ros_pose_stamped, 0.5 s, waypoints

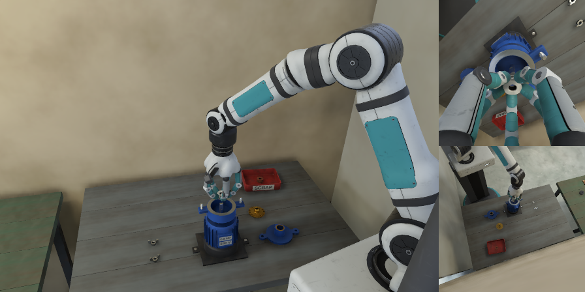R 531 194 229, 0 0 -100, 98 -21 0, 22, tips 0 -17 147, 18 -5 146, 12 16 146, -12 16 147, -18 -5 147. Base. Camera -203 558 890, 77 -37 -52, -43 -90 1
pose: {position: {x: 0.5310, y: 0.1935, z: 0.2290}, orientation: {x: -0.778, y: -0.628, z: 0.000, w: 0.000}}
gripper: {position: 0.0224}
thumb: {thumb_x: 0.0000, thumb_y: -0.0174, thumb_z: 0.1467}
index: {index_x: 0.0176, index_y: -0.0053, index_z: 0.1461}
middle: {middle_x: 0.0118, middle_y: 0.0162, middle_z: 0.1464}
ring: {ring_x: -0.0120, ring_y: 0.0161, ring_z: 0.1468}
little: {little_x: -0.0175, little_y: -0.0054, little_z: 0.1467}
base: {forward: 0.0000, left: 0.0000, turn_left: 0.000}

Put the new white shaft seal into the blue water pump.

pose: {position: {x: 0.5313, y: 0.1942, z: 0.2002}, orientation: {x: -0.778, y: -0.628, z: -0.001, w: 0.000}}
gripper: {position: 0.0075}
thumb: {thumb_x: 0.0000, thumb_y: -0.0029, thumb_z: 0.1391}
index: {index_x: -0.0004, index_y: -0.0003, index_z: 0.1351}
middle: {middle_x: -0.0012, middle_y: 0.0003, middle_z: 0.1345}
ring: {ring_x: 0.0010, ring_y: -0.0008, ring_z: 0.1348}
little: {little_x: 0.0012, little_y: 0.0002, little_z: 0.1360}
